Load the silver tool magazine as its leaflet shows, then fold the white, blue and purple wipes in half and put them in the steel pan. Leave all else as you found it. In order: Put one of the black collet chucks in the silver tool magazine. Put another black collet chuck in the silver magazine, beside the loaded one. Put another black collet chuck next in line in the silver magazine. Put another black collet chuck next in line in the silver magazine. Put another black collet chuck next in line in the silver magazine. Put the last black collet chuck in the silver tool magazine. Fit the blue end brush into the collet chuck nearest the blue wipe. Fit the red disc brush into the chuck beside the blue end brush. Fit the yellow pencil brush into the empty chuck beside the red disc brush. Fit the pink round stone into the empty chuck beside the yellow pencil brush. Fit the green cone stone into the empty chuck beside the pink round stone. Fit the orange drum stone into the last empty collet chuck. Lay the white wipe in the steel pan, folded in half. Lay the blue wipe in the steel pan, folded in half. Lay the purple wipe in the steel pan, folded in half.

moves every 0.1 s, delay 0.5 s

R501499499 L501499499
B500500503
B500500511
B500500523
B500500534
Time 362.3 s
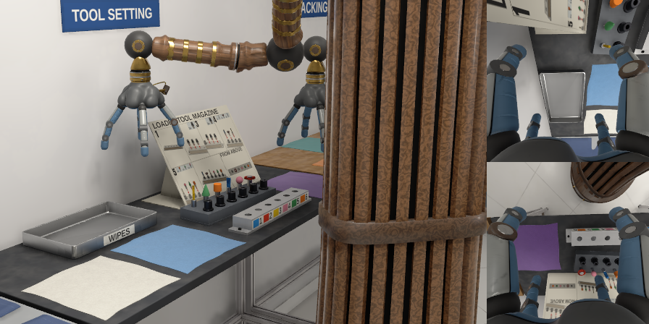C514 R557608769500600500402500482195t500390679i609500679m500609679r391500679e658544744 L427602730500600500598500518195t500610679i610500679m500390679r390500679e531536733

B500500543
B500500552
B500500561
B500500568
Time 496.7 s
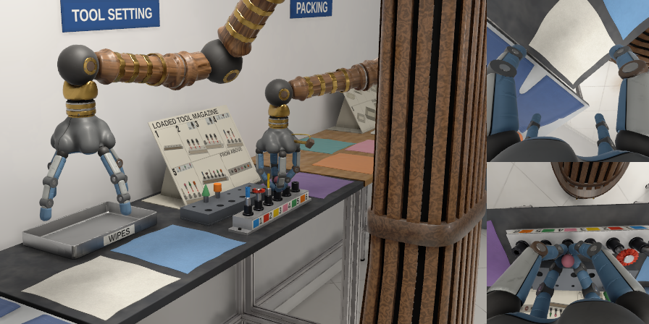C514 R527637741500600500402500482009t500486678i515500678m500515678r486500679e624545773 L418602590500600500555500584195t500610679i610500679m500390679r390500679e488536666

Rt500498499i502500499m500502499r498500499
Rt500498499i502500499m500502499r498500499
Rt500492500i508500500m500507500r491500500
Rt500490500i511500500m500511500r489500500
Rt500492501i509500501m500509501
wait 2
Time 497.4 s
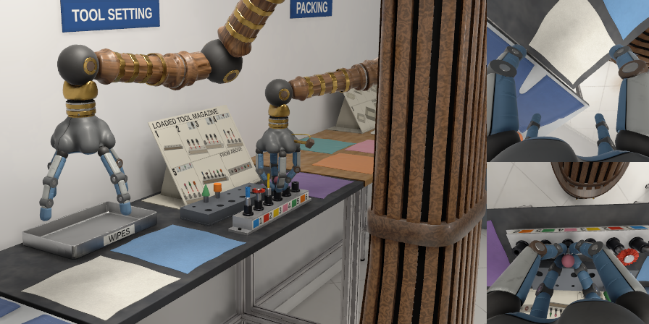C514 R527637741500600500402500482014t500483679i517500679m500517679r483500679e624545773 L418602590500600500555500584195t500610679i610500679m500390679r390500679e488536666

hold
hold
hold
R500498499
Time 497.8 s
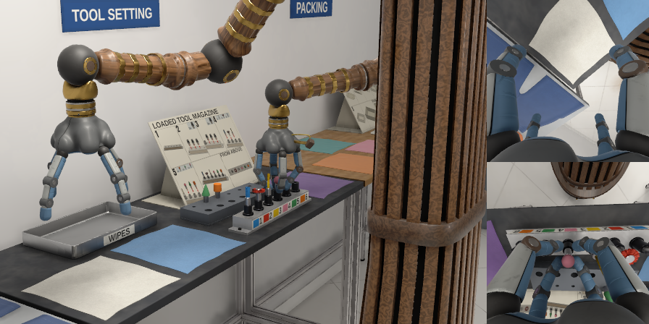C514 R527637741500600500402500482032t500474678i526500679m500526678r474500679e624545773 L418601590500600500555500584195t500610679i610500679m500390679r390500679e488536666

R500496499
R501492499
R501489500
R501486500
R501483499
R501480499
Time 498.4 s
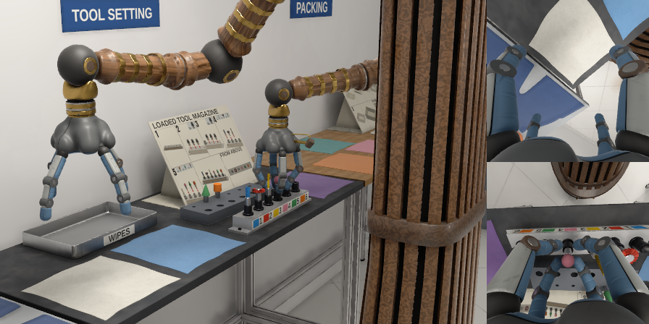C514 R527637741500600500402500482035t500472679i528500679m500528679r472500679e624545773 L418601590500600500555500584195t500610679i610500679m500390679r390500679e488536666

R501478499
R499477500
R496478500e495501500
R487484498e486506495
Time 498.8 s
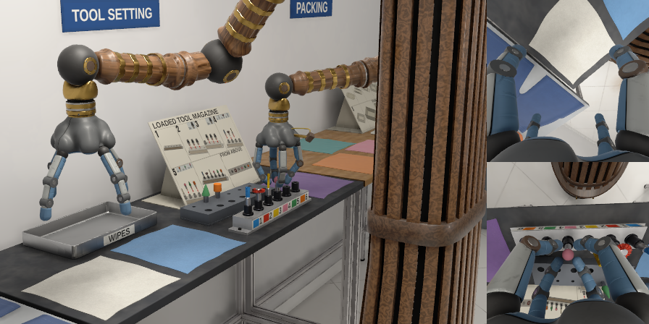C514 R527632741500600500402500482035t500472679i528500679m500528679r472500679e624544774 L418601590500600500555500584195t500610679i610500679m500390679r390500679e488536666

R478492497e477509493
R472499497e472511491
R470502498e471511490
R470503498e471510489
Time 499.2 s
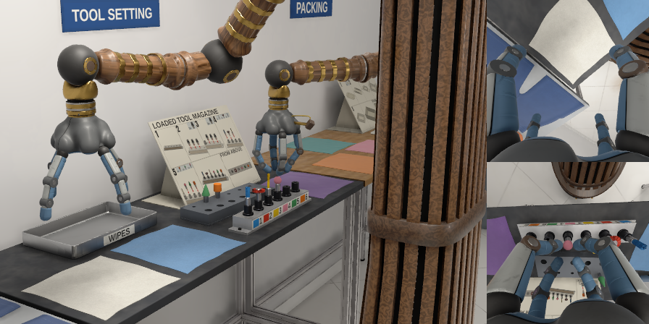C514 R526621741500600500402500482035t500472679i528500679m500528679r472500679e624542776 L418601590500600500555500584195t500610679i610500679m500390679r390500679e488536666

R469503498
R469503497
R469504497
R468504498
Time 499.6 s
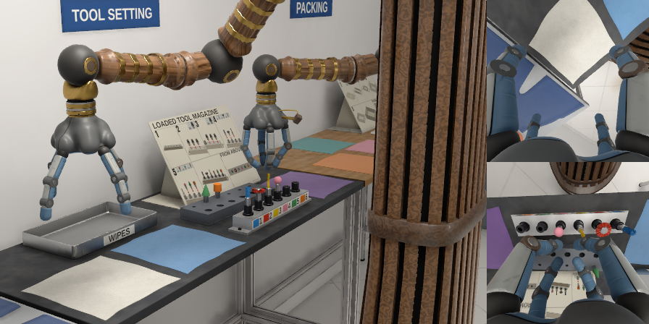C514 R514620741500600500402500482035t500472679i528500679m500528679r472500679e613547772 L418602590500600500555500584195t500610679i610500679m500390679r390500679e488536666

R468503498
R468503498
R468503498
R469503498
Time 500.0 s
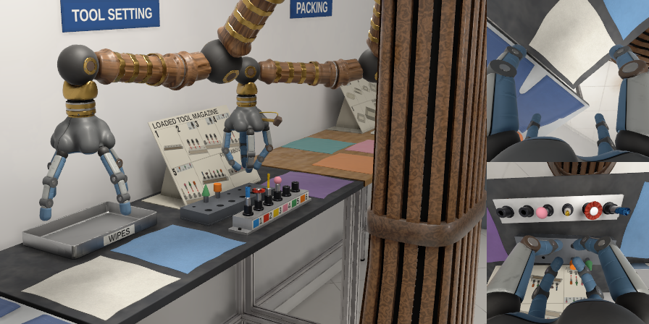C514 R502621740501600500402501482035t500472679i528500679m500528679r472500679e604549769 L418602590500600500555500584195t500610679i610500679m500390679r390500679e488536666

R471503499
R474507500
R478512499
R486518499
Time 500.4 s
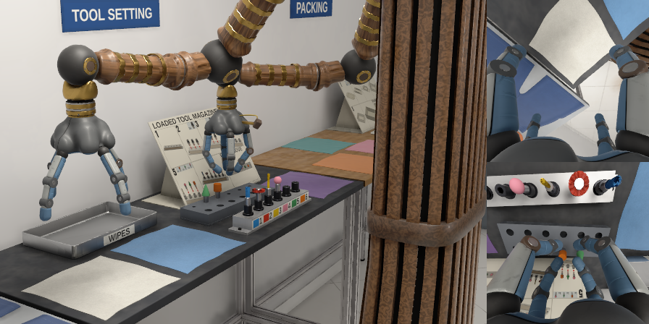C514 R487623740501600500402501482035t500472679i528500679m500528679r472500679e590550766 L417602590500600500555500584195t500610679i610500679m500390679r390500679e488536666

R495521501
R500522501e496500498
R501521500
R501519501
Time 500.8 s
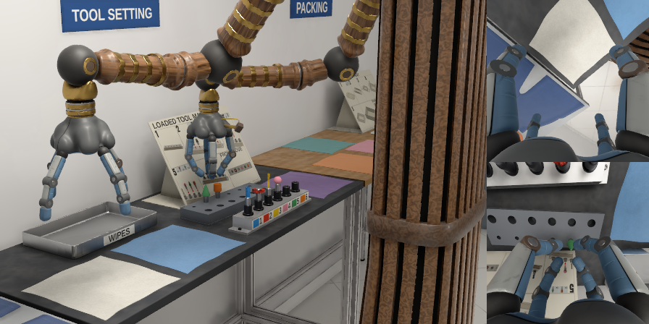C514 R475626739501600500402501482035t500472679i528500679m500528679r472500679e577548764 L417602590500600500555500584195t500610679i610500679m500390679r390500679e488536666

R502517500
R502514500
R501511500
R501508500
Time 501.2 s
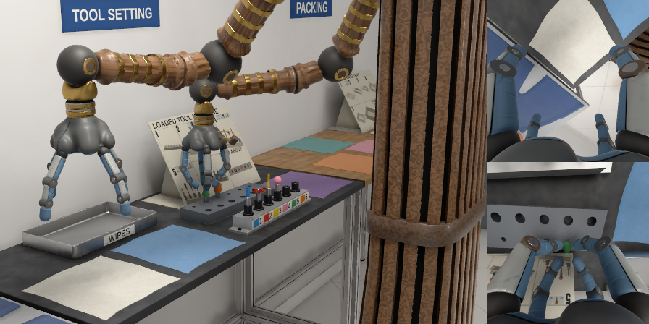C514 R472637739500600500402500482035t500473679i528500679m500528679r472500679e572548762 L418602590500600500555500584195t500610679i610500679m500390679r390500679e488537666

R501505500
hold
hold
hold
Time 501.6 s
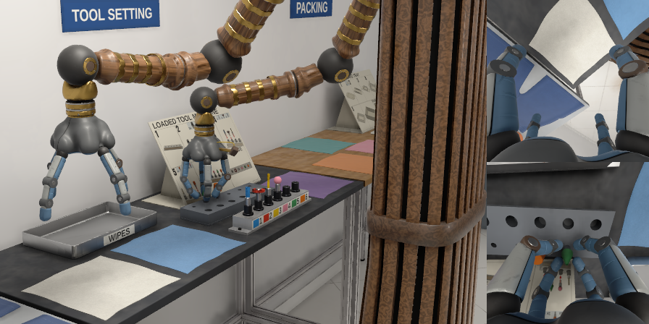C514 R472644739500600500402500482035t500473679i528500679m500528679r472500679e571549760 L417602590500600500555500584195t500610679i610500679m500390679r390500679e488537666

R502500500t500505500i494500500m500495500r505500500
hold
Rt500505500i494500500m500494500r505500500
R501499500t500505500i494500500m500494500r505500500
Rt500505500i494500500m500494500r505500500
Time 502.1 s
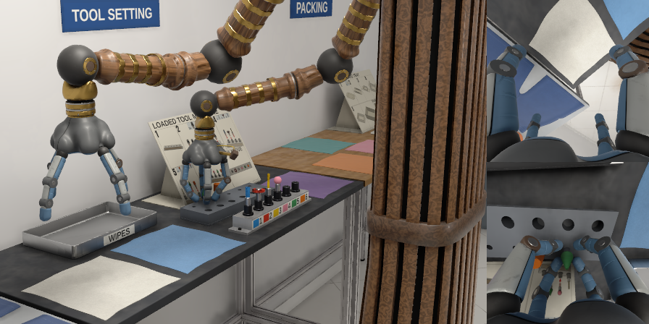C514 R472645739500600500402500482035t500473679i528500679m500528679r472500679e571549760 L417602590500600500555500584195t500610679i610500679m500390679r390500679e488537666

Rt500505500i494500500m500494500r505500500
Rt500506500i493500500m500494500r505500500
Rt500506499i493500499m500494499r505500499
Rt500501499i493500499m500498499r506500500
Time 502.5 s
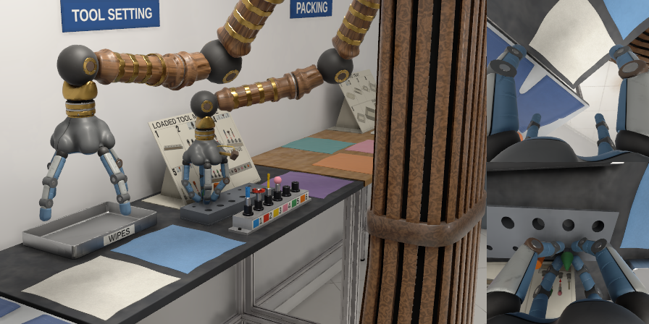C514 R472645739500600500402500482025t500478679i522500679m500523679r477500679e571549760 L417602590500600500555500584195t500610679i610500679m500390679r390500679e488537666

Rt500505497i493500496m500493496r506500497
Rt500512494i483500490m500483490r515500491
Rt500518490i475500483m500474484r524500484
Rt500519489i472500481m500472482r526500483
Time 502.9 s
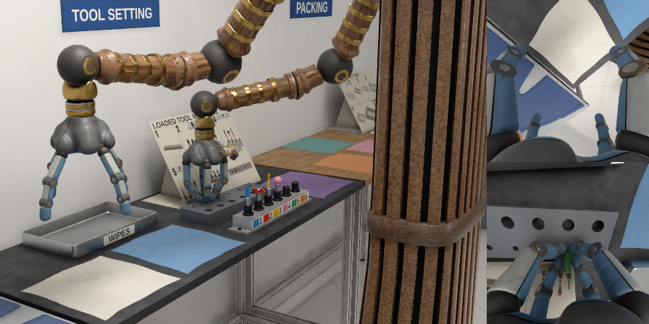C514 R472645739500600500402500482013t500484680i516500680m500517680r482500679e571549760 L417602590500600500555500584195t500610679i610500679m500390679r390500679e488537666

hold
hold
R501497500i473499482
R501494500
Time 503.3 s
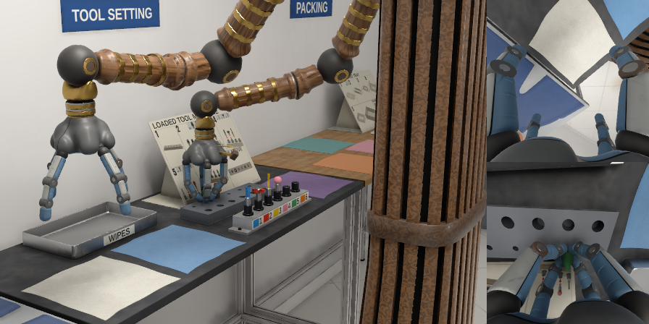C514 R472645739500600500402500482010t500485679i514500680m500515679r484500679e571549760 L417602590500600500555500584195t500610679i610500679m500390679r390500679e488537666

R501492500
R501491500
R501489500
R501488500
R501487500
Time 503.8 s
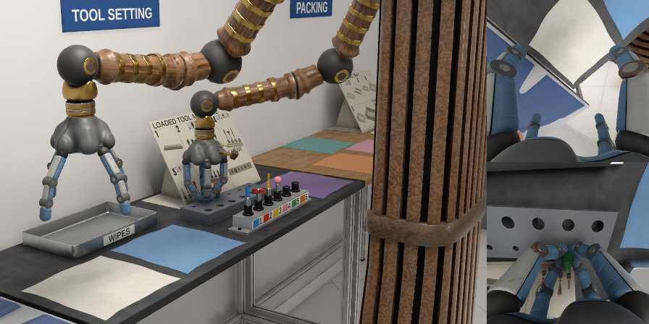C514 R472644739500600500402500482009t500486679i513500679m500515679r484500679e572549760 L417602590500600500555500584195t500610679i610500679m500390679r390500679e488537666

R501486500
R502485500e497495507
R502483500
R502482500
